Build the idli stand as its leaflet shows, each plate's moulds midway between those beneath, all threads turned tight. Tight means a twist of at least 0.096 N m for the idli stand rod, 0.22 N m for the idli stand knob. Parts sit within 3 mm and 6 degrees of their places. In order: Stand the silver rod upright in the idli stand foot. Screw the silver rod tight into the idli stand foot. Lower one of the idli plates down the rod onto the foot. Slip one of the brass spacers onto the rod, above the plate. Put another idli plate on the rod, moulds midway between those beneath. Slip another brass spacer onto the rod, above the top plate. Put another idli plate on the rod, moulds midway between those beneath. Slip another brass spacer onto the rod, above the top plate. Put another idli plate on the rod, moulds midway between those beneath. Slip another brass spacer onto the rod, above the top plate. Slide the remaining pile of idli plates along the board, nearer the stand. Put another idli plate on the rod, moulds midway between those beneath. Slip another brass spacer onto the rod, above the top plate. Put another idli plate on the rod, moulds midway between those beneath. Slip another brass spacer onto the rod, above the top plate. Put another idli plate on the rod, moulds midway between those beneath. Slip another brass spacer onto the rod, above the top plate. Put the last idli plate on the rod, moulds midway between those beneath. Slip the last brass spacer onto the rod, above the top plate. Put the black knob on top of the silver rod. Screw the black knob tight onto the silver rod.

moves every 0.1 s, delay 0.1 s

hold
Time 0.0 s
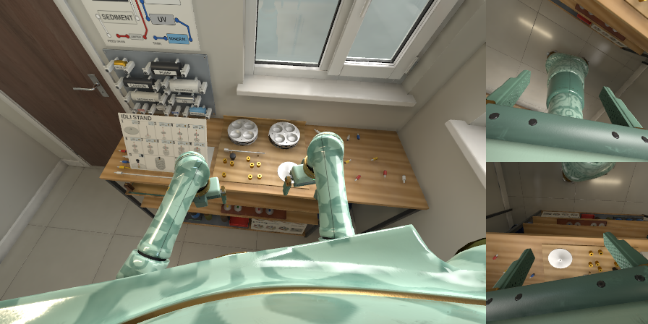C557 R548651319500600499401500483110e552615250 L469658310500600499599500517110e444613243

Re506500501
Re515501502
Re519501502
hold
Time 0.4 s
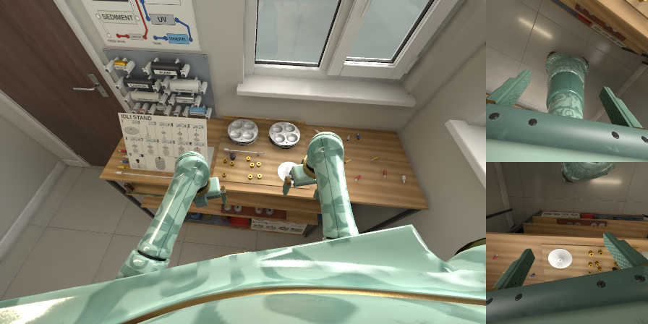C557 R548651319500600499401500483110e555615250 L469658310500600499599500517110e444612243

hold
hold
hold
B501499499
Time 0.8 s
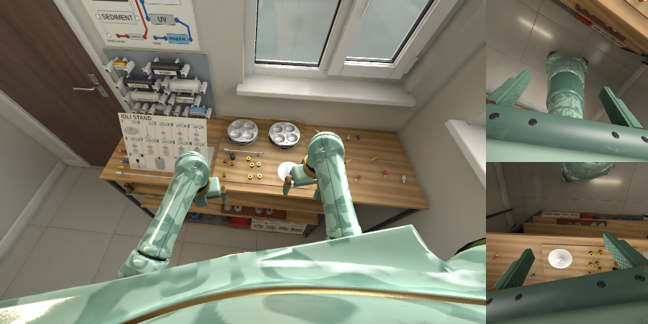C557 R548651319500600499401500483110e558615250 L469658310500600499599500517110e444613243

B504497497
B509495494
B513492491
R500500502 B516489488
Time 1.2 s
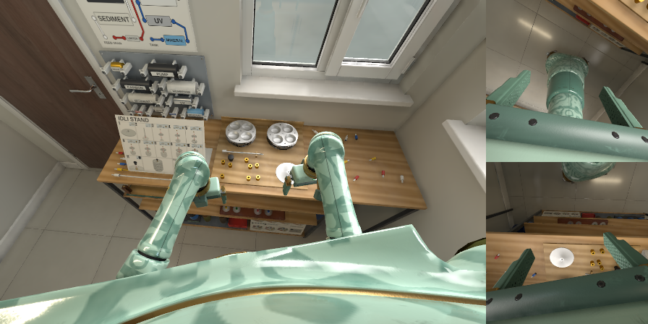C557 R548651319500600499401500483110e558615250 L469658310500600500599500517110e443613243

B520487485
B523485483
B525483481
B527482480
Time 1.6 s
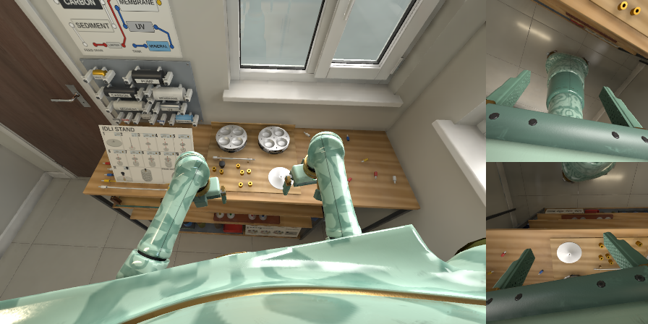C557 R548651319500600499401500483110e557615249 L469658310500600500599500517110e443613242

B530481479
B531479477
B531479477
B531479477
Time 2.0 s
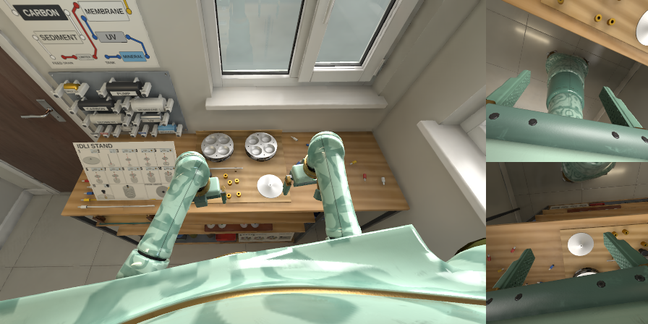C557 R548651319500600499401500483110e557615249 L469658310500600499599500517110e443613241

B531479477
B531480477
B529481478
B527482480
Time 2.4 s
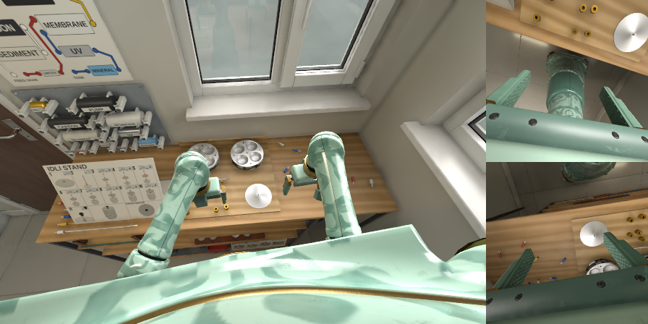C557 R548651319500600499401500483110e557615249 L469658310500600499599500517110e443613241

B525484482
B522485484
B518488487
B515490489
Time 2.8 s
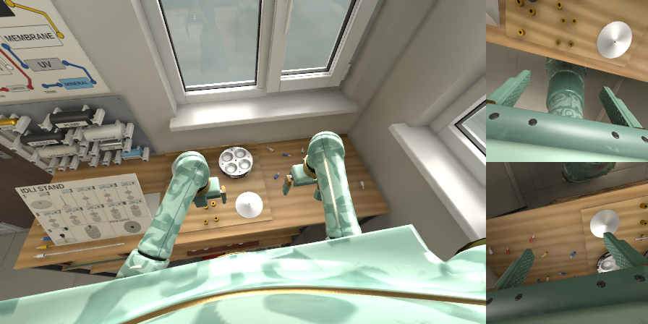C557 R548651319500600499401500483110e557615249 L469658310500600499599500517110e443612242

B511493492
B507496495
L499499498
hold
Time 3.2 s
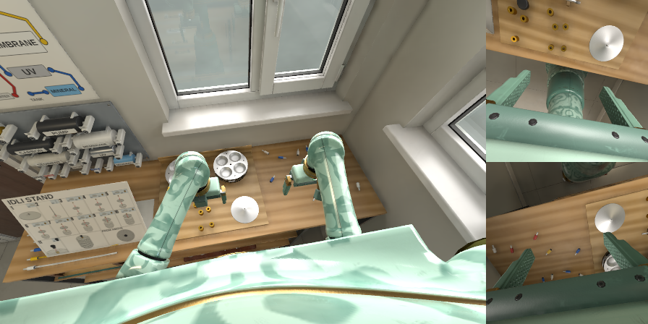C557 R548651319500600499401500483110e557615250 L469658310500600499599500517110e443612243

hold
hold
hold
hold
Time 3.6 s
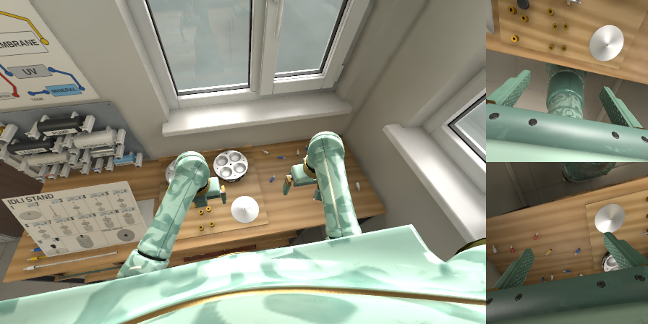C557 R548651319500600499401500483110e558615250 L469658310500600500599500517110e444613243

hold
R498499502501500500500
R497499505502500501500
R495498508503500501500
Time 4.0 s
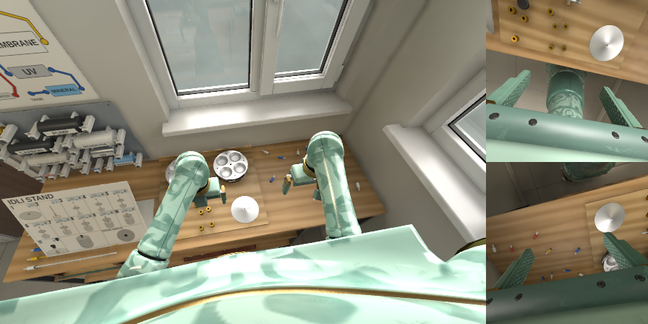C557 R548651320500600500401500483110e558615251 L469658310500600499599500517110e444613243

R493498511504499502500
R492498513505499502500
R491497516506500502500e510499508
R489496518507499503500e512498510
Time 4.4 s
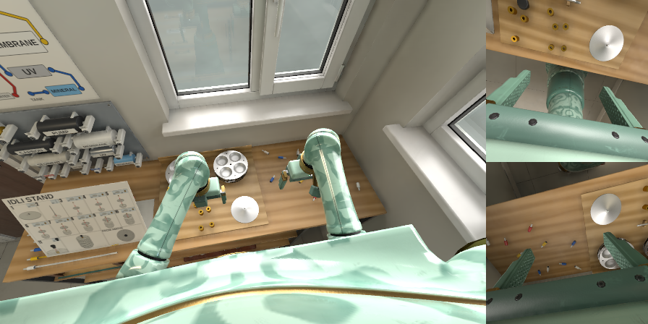C557 R544650325497600506402498482110e560615253 L469658310500600499599500517110e444613243

R489495521508499503500e513498510
R487495523509499504500e514497511
R486494525510498504500e515497512
R486493527512497504500e517496513
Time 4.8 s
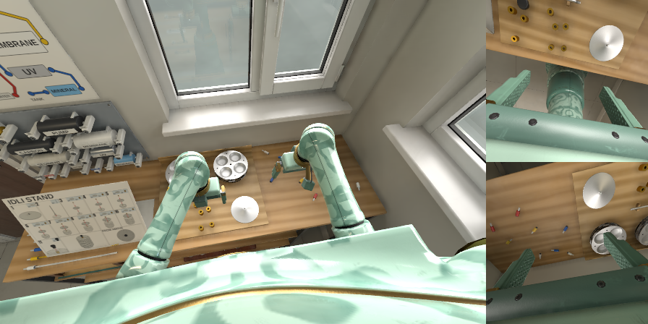C557 R539648334492598519402496480110e565614258 L469658310500600499599500517110e444613243

R485492528513497505500e518495513
R485491529514496505500e519493514
R486490530515495504500e520492515
R486489531516495504500e522490515
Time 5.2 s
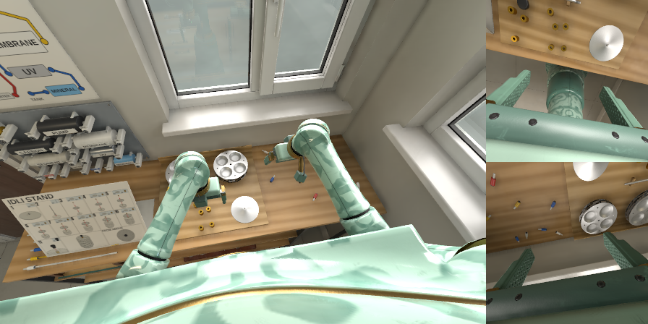C557 R533645347485592537403495474110e572611264 L469658310500600500599500517110e444613243

R487489530516494505500e523489515
R488487530517492505500e524487515
R489486528518492505500e524486515
R491486526518491504500e525484515
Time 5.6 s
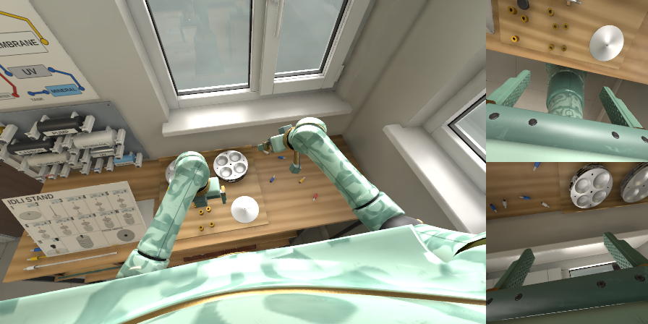C557 R527640361475579556407497464110e581606271 L469658310500600499599500517110e444613243

R493485524518490504500e525483514
R495484522518489504500e526481513
R497483518518487504500e527478513
R499482514519485504500e527476512
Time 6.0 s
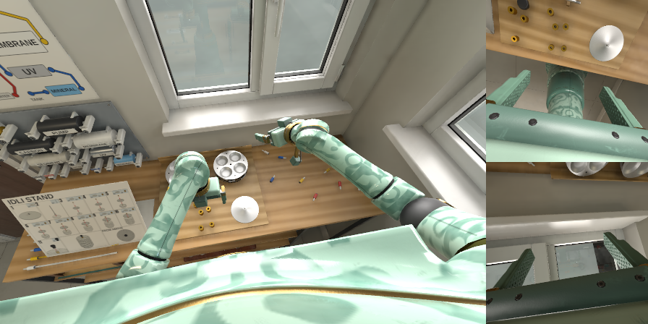C557 R524634371462561570414504450110e592599278 L469658310500600499599500517110e444613243

R501480509519484503500e526475511
R501477505519482502500e525473511
R501472502522479499500e523470512
R499464498528476495500
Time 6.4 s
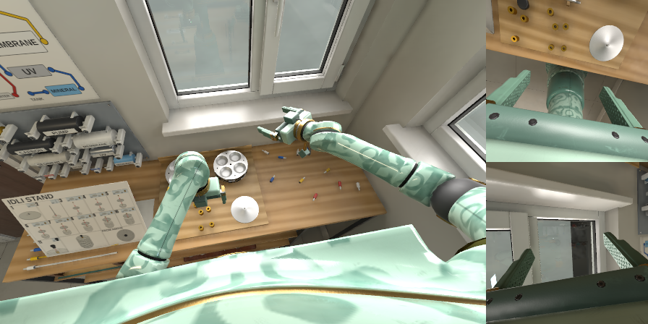C557 R524625375442538572429518432110e603588283 L469658310500600499599500517110e444613243

R493455493536471489500
R485447485547466482500
R479445477557464477500e510467516
R477452471560465475500e505470516
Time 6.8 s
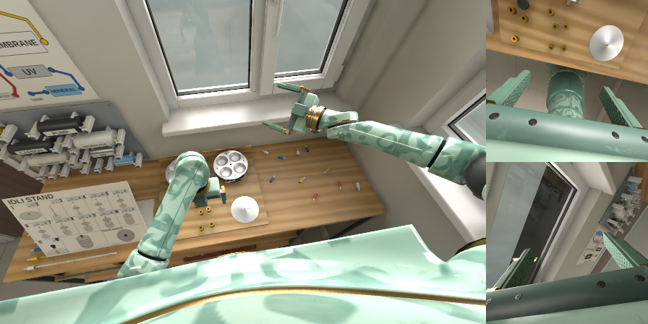C557 R520604371417514554472573437110e610574289 L469658310500600499599500517110e444613243

R479461468561467476500e503472514
R483470465562467477500e501474513
R488478464562466479500e500475512
R495487466559467480500e500475511
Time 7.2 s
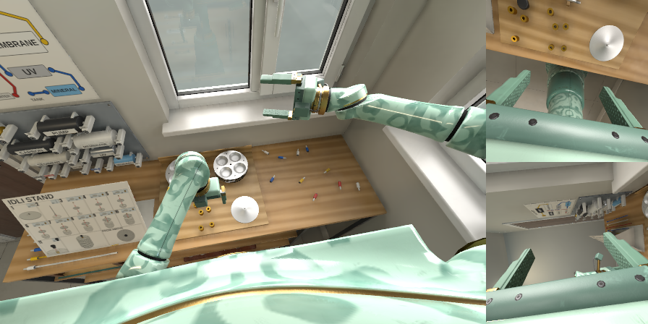C557 R512589357403514519518596522110e612562295 L469658310500600499599500517110e444613243

R502494469557466482500e501476508
R509500472553465483500e500477507
R516504477549465484500e501476505
R522506482547465484500e501474505
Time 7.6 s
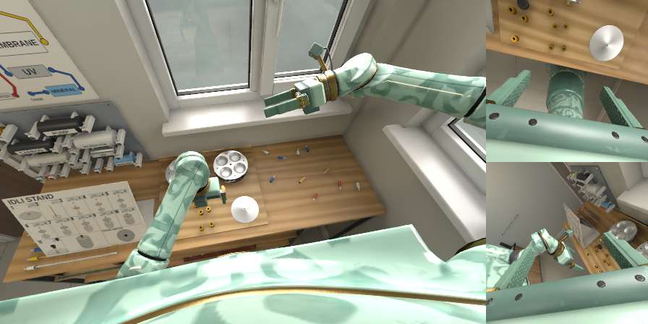C557 R514587345408538489506540591110e613552298 L469658310500600499599500517110e444613243

R526507488543465484500e501477503
R530507492539465484500e501477502
R533506496535466484500e501477501
R534505500530468485500e501480500
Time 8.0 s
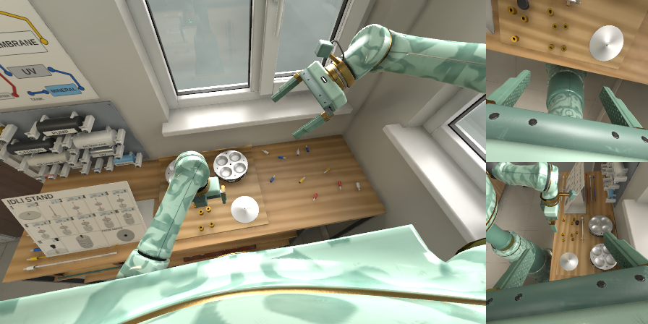C557 R527590340429568480459484590110e614541299 L469658310500600499599500517110e444612243

R535502503526469485500
R536500505523471484500
R536498507520473484500
R534496507517475485500
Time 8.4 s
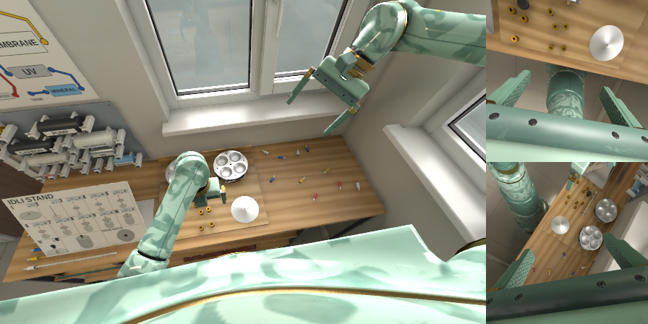C557 R542591342456588483420470552110e615534298 L469658310500600499599500517110e444613243

R532494507514477486500
R529492508511480487500
R527492507510482487500
R524492506508484488500
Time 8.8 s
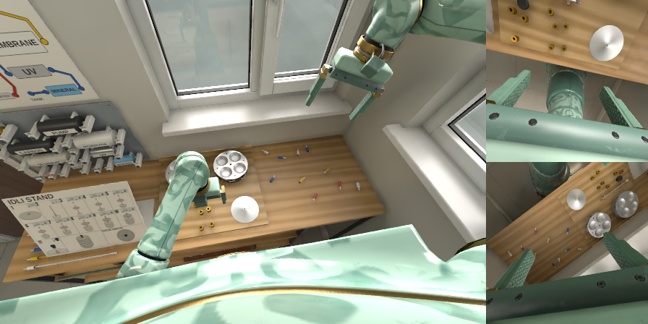C557 R556588345479597491404480518110e616528296 L469658310500600499599500517110e444613243

R521491506506486490500
R518492505505489491500
R515493504505491492500
R512494503503493494500
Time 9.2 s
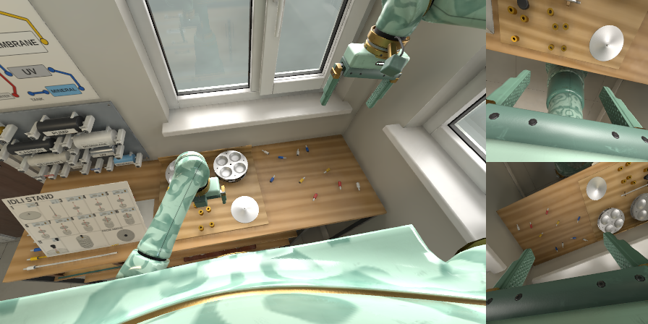C557 R565585347494600497400494497110e617524295 L469658310500600499599500517110e444613243

R508495502502495496500
R505497501501497497500
hold
hold
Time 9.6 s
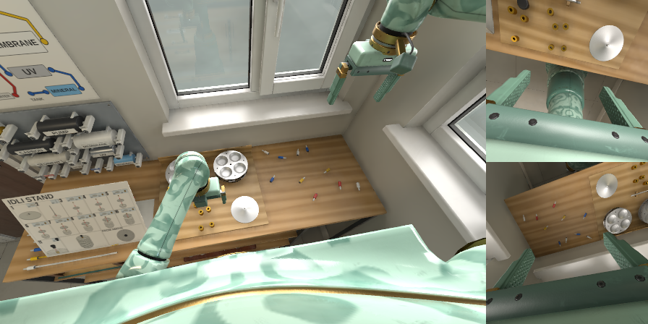C557 R569584348500600500400500490110e617522294 L469658310500600499599500517110e444613243

hold
L501499500
L503496503501503500500
L508492508502508499500e496497510
L513487514503512499500e493495517
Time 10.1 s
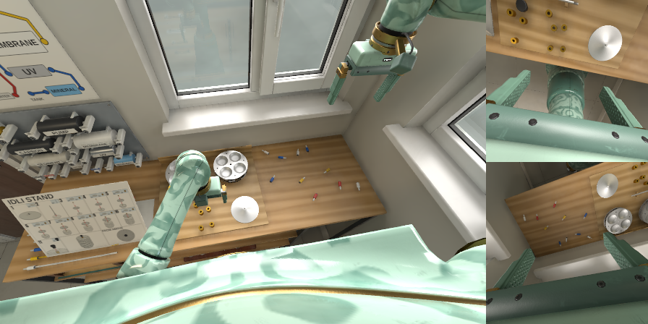C557 R569584348500600500400500491110e617522294 L470657311500600500599499513110e444612244

L517482518503517499500e493493524
L519478519503522500500e491490529
L521475520504526501500e489486533
L520474519504529502500e488482536
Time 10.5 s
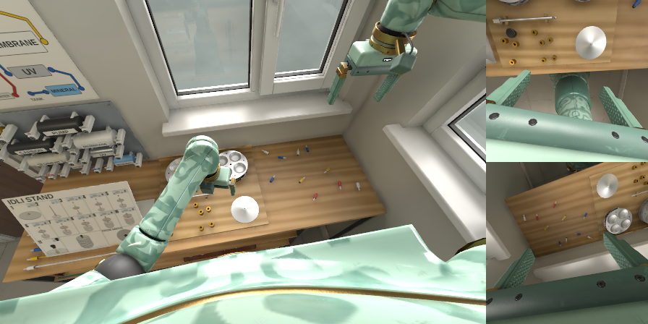C557 R569584348500600500400500491110e617522294 L478649319502600505599499484110e441609254

L516474517502531505500e486477540
L509475514501532508500e485472542
L502476514500533510500e483466542
L493478513497532513500e483461540
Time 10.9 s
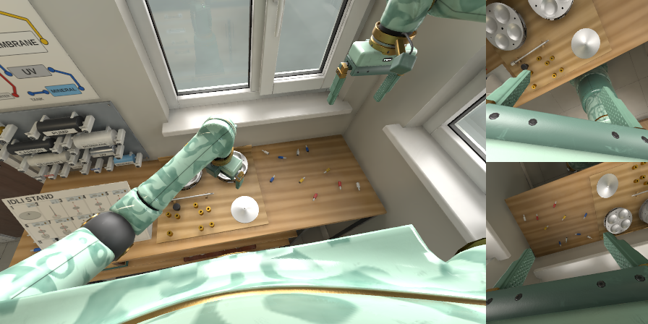C557 R569584348500600500400500491110e617522294 L484637326495599509579509440110e435599271

L482478512496530516500e484456539
L471478513494527518500e483453535
L462476514492524519500e484449531
L454473515490519520500e484446526
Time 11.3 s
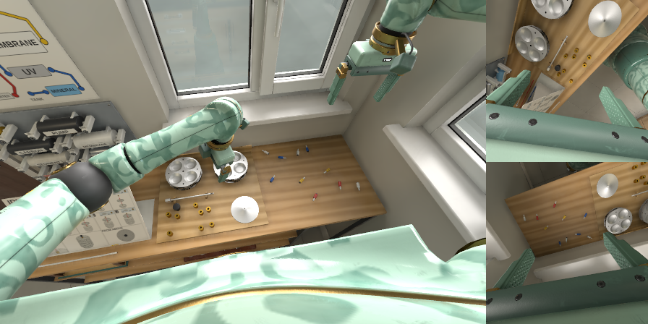C557 R569584348500600500400500491110e617522294 L474628332474596509541519411110e428581288

L448470515490514520500e485445521
L445467514490510519500e486446516
L444463512490506517500e487447511
L447461509490503515500e490451507
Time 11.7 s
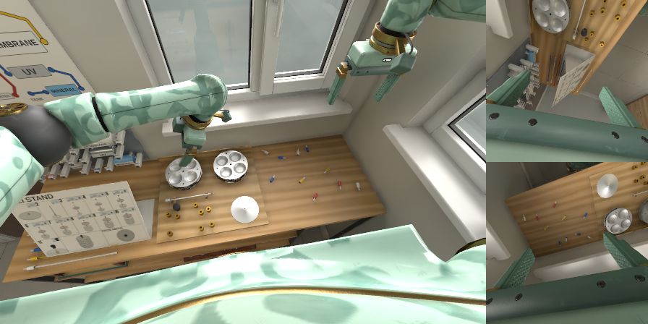C557 R569584348500600500400500491110e617522294 L452615339449586504517514402110e421557297

L450461507491500513500e491456503
L455463504492498511500e493460501
L462467502493497508500e494466498
L470471501495497506500e495472497
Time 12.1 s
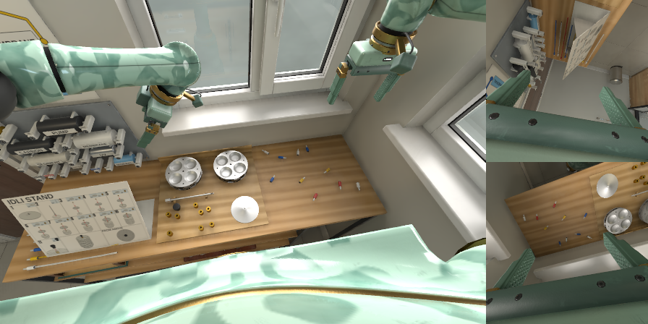C557 R569583348500600500400500491110e617522294 L431598342434575493515504401110e416537299

L477477500496498504500e496479497
L485485499497498503500
L492492498
hold
